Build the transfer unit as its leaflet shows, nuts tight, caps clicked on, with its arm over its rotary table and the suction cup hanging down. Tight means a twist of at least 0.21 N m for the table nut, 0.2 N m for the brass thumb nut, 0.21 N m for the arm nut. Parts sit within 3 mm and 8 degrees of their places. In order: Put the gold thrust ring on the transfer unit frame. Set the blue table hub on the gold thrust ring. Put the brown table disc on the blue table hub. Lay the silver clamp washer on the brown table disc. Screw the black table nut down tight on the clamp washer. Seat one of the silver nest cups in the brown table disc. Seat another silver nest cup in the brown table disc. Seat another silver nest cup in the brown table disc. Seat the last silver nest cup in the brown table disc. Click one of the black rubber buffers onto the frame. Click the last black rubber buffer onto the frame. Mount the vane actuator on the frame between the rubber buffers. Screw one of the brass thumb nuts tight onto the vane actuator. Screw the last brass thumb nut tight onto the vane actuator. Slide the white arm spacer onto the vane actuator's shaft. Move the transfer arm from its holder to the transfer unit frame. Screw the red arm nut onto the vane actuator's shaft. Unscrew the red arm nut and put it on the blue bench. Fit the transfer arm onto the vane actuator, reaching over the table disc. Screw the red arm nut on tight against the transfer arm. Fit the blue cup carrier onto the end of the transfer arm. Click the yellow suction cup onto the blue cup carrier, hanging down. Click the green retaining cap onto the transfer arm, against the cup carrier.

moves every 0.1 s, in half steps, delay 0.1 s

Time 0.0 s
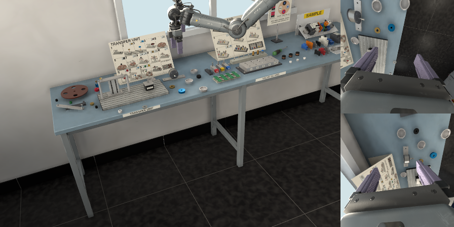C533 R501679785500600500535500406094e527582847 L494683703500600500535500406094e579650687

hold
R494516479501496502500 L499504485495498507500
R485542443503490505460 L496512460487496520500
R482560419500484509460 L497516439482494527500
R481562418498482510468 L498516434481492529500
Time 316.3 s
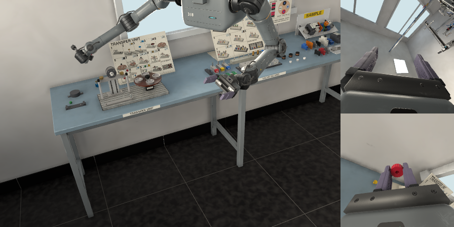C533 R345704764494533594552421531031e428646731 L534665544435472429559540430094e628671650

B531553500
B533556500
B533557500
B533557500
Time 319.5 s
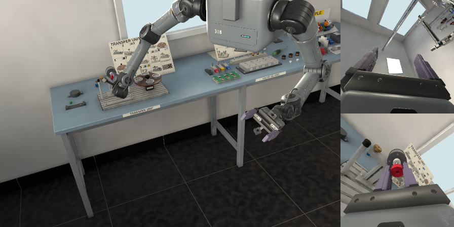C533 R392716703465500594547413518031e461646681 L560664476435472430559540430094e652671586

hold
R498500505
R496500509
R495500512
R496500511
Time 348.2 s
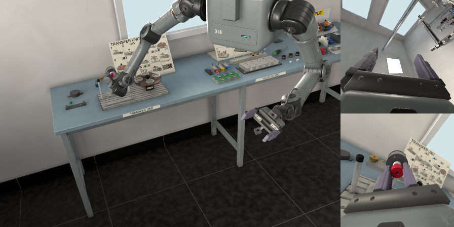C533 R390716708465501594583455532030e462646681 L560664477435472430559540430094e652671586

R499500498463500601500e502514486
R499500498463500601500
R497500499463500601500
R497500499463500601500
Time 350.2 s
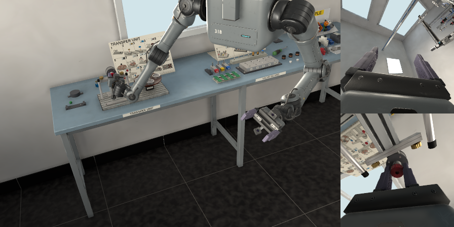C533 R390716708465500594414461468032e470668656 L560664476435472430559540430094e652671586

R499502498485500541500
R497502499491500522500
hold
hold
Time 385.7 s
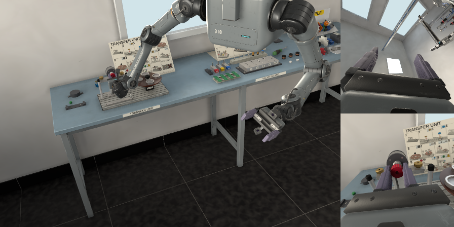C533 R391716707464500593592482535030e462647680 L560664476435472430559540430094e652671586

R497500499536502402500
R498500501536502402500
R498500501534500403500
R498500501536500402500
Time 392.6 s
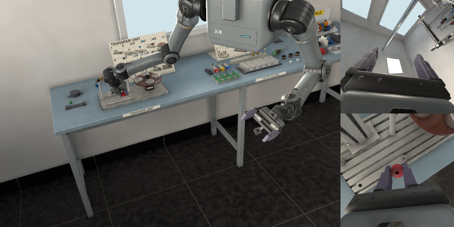C533 R408743688518587546598484490030e486673667 L560664476435472430559540430094e652671586

R505506488495532516500
R505506488494532514500
R503506487494532514500
R502506486494532514500
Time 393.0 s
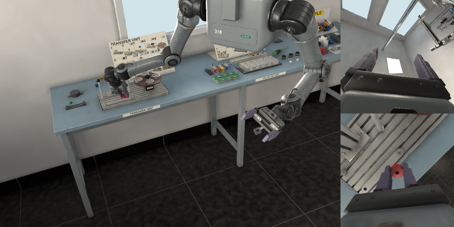C533 R409744685518591537594495466030e488675663 L560664476435472430559540430094e652671586

R503506487494532514500
R501506488496534513500
R501506488496534513500
R501504488493534513500
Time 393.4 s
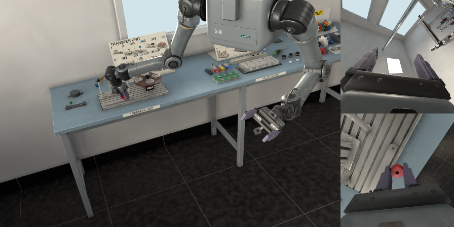C533 R409746682517594529583502444030e489677660 L560664476435472430559540430094e652671586

R501504488493534513500
R498504487495534512500
R498502487495534512500
R499504489495534512500
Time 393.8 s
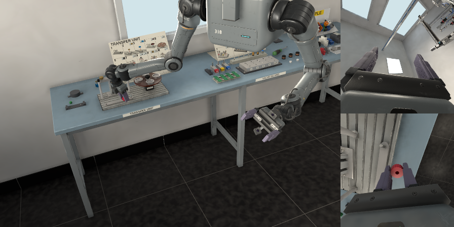C533 R409746680514597520565506424030e490678655 L560664476435472430559540430094e652671586

R497504490495534512500
R497502490494534510500
R497502490494530510500e495502476
R497502495496518506500
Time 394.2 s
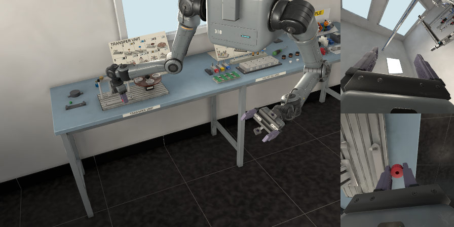C533 R409747678510599512542506410030e490679650 L560664476435472430559540430094e652671586

hold
R500500500500502500500
hold
R501500497498502501500
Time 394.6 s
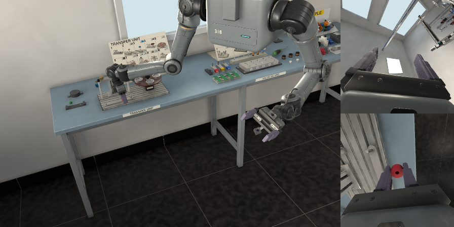C533 R409747677508599510537506407030e489679650 L560664476435472430559540430094e652671586

R500502496497514504500
R496504493495528507500
R496506491494534510500
R496508493494534510500
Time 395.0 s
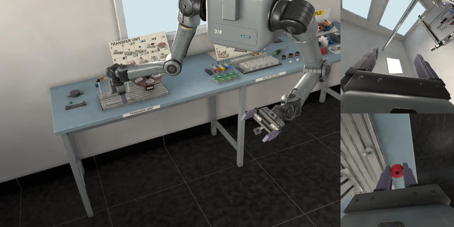C533 R408748676506600506523504403030e489679646 L560664476435472430559540430094e652671586

R497514495493528508500
R497522495495522507500
R498530496497514504500
R499536498498508501500
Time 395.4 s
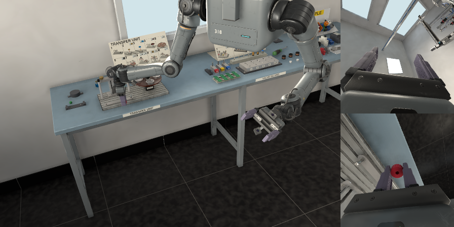C533 R408752675501600500503500400030e487679641 L560664476435472430559540430094e652671586

R500528500
R500516500501500502500
R500508500
hold
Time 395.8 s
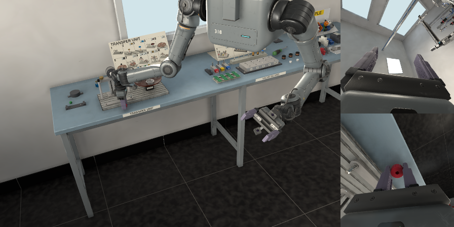C533 R408757674500600500501500400030e486679640 L560664476435472430559540430094e652671586

hold
hold
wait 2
R500504500
R500508500
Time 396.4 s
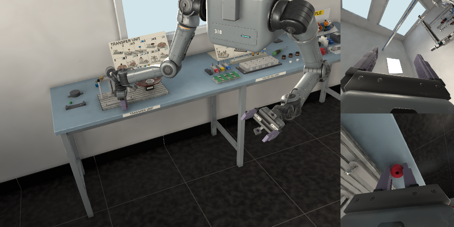C533 R408758674500600500501500400030e486679640 L560664476435472430559540430094e652671586

R500506500
hold
hold
R500500500500500500510
R500500500500500500509
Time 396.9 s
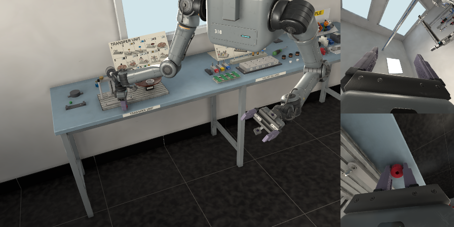C533 R408759674500600500501500400030e486679640 L560664476435472430559540430094e652671586

hold
hold
hold
hold
hold
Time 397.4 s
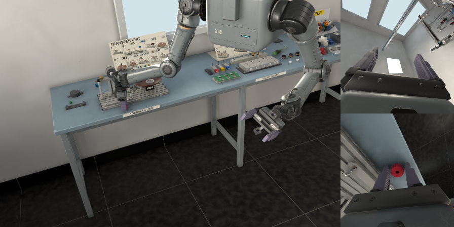C533 R408759674500600500501500400039e486679640 L560664476435472430559540430094e652671586

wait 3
R500476500
R500452500500502500500
R502444499502510499500
R503448496504520498500
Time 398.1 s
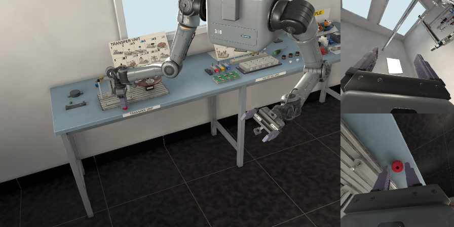C533 R408750675500600501498501400039e488680642 L560664476435472430559540430094e652671586

R502454495505528497500
R499460494508532498500
R496472493511534499500
R494480492512534501500
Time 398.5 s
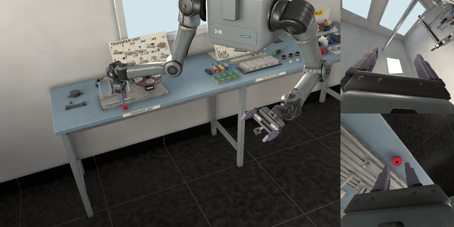C533 R408741673502600507475507404039e490680646 L560664476435472430559540430094e652671586

R491488491513534500500
R487494493514534502500
R486498494514532502500
R483498493514532502500
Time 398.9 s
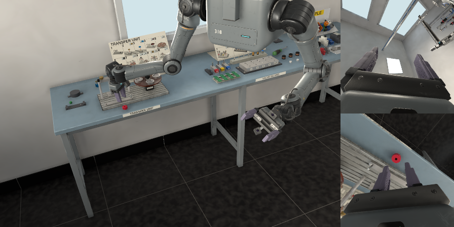C533 R405740671503598517451516414039e486678650 L560664476435472430559540430094e652671586

R483500493514534502500
R484500490514534502500
R484500490513532500500
R486500489514532497500
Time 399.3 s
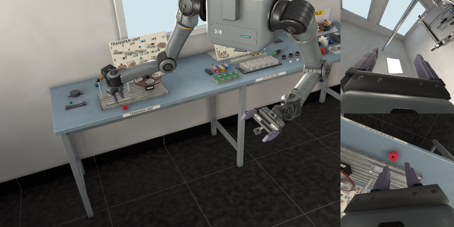C533 R402740669508596526431524432039e478674649 L560664476435472430559540430094e652671586

R485498487514534497500e446472478
R487496487513534500500e448470472
R488498486512534501500
R490500485512534501500
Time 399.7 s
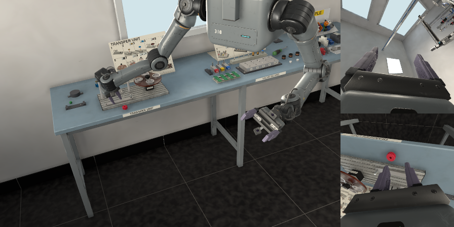C533 R399740667517593533416531455039e467668644 L560664476435472430559540430094e652671586

R492502484513534503500
R493506486512532505500
R496510487509532509500
R495514489509532513500
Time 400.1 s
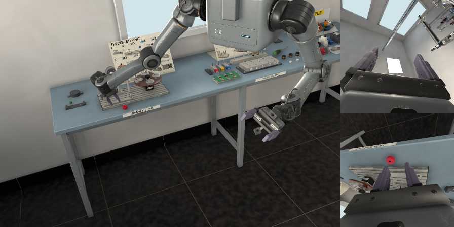C533 R397741663522591535407530480039e460662637 L560664476435472430559540430094e652671586

R494520492506532517500
R496524496504530518500
R492528502501530520500
R489530505496530520500
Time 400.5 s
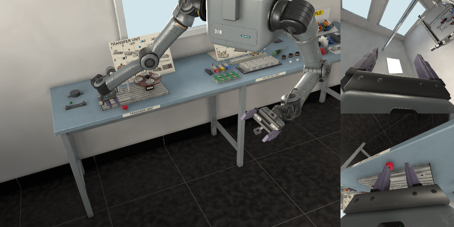C533 R396746663518592534402517505039e460662634 L560664476435472430559540430094e652671586

R487528511492528520500
R489526514487526520500
R495516521482524518500
R499504525479522517500
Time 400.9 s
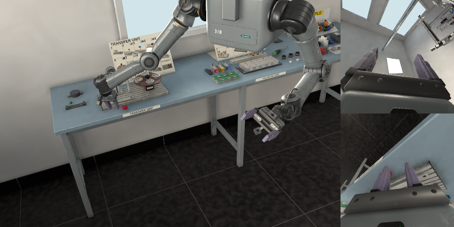C533 R394751666511597522403505524039e462664635 L560664476435472430559540430094e652671586

R506484530476522514500
R515468530475522508500
R517452530478524500500
R514442524483526493500
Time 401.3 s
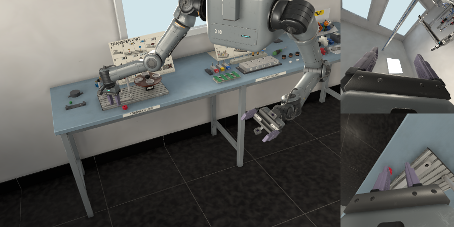C533 R397745672506600503409505540039e465667639 L560664476435472430559540430094e652671586

R507444519491526487500
R503454514500528482500e472472543
R497466508506532481500e471470532
R492478506510532484500
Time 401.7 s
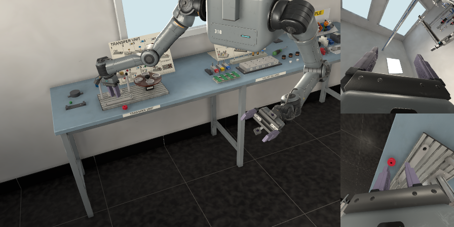C533 R397735675517598499421515559039e460662648 L560664476435472430559540430094e652671586

R487490504511532490500
R485498501513532498500
R486508503513532503500
R483518506511532508500
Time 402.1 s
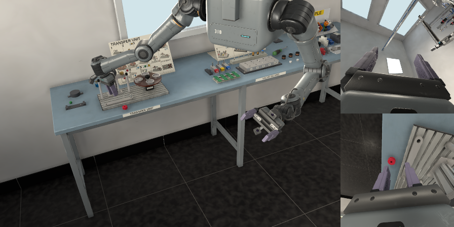C533 R394734676521598502438511578039e454655646 L560664476435472430559540430094e652671586

R479524511509532513500
R477530516506532517500
R473534522503530519500
R470534526500528518500
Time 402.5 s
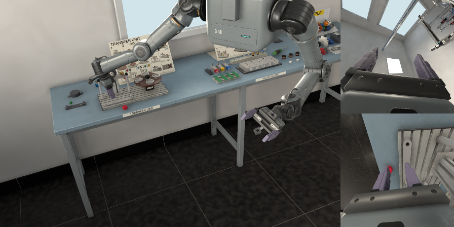C533 R389741680510599503458502591039e453654645 L560664476435472430559540430094e652671586

R474528524497524517500
R479520520498516514500
R487512513499510507500
R492506506498504505500
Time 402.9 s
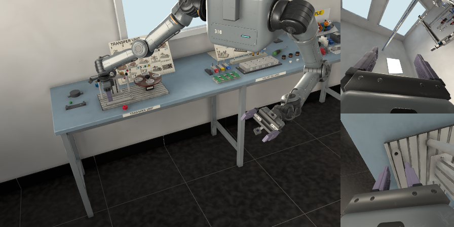C533 R385746684501600500471500596039e452652649 L560664476435472430559540430094e652671586

R495502503499502503500
hold
hold
hold
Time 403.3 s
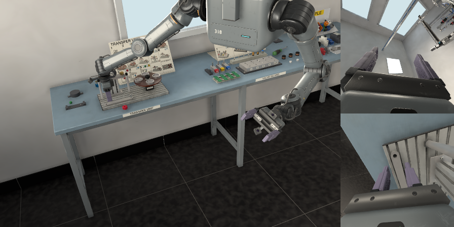C533 R384746684500600500472500596039e452652649 L560664476435472430559540430094e652671586

R503516501500494500500
R504532503500490500500
R502536504500490500500
R501532502500494500500
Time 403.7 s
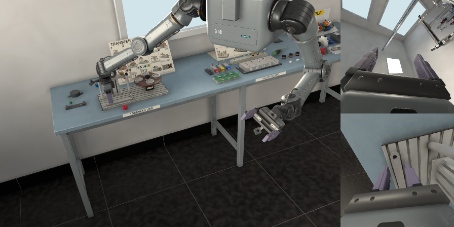C533 R384751684501600500467500594039e451650653 L560664476435472430559540430094e652671586

R500522500
R500512500501498502500e505506502
Re507510496
hold
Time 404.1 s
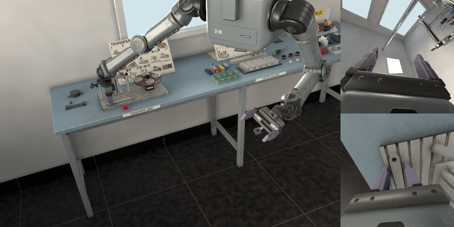C533 R385754684500600500465500594039e452650654 L560664476435472430559540430094e652671586

hold
R498500501500500500461
hold
hold
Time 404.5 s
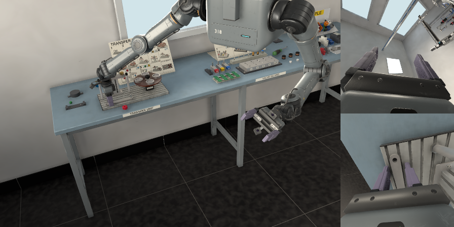C533 R384754684500600500465500594038e451650655 L560664476435472430559540430094e652671586

hold
hold
hold
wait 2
R501478497504498500500
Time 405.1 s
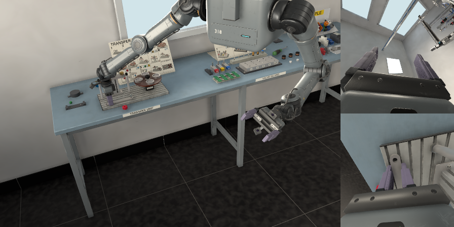C533 R384754684500600500465500594023e451650655 L560664476435472430559540430094e652671586

R502458495512494496500
R501450484519488493500e509524446
R499444480526482489500e509520451
R499438480522478487500
